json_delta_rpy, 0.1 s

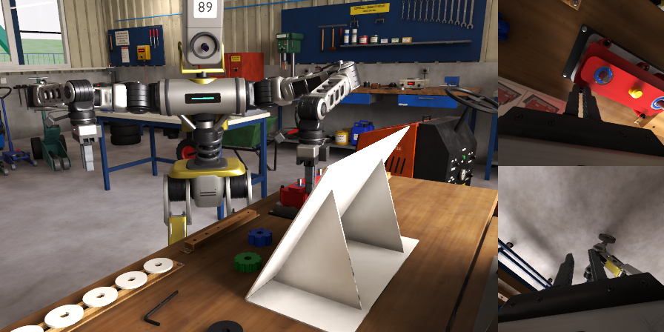R 330 -330 132, 1 0 -100, -89 -45 -1, 28. L 480 279 83, 0 0 -100, -88 47 0, 9. Base. Camera 1502 28 412, -96 8 -25, 9 100 -2

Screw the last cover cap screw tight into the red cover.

{"left": {"rotation": {"roll": 0.0, "pitch": 0.1, "yaw": -11.9}, "grip": 0.00}}
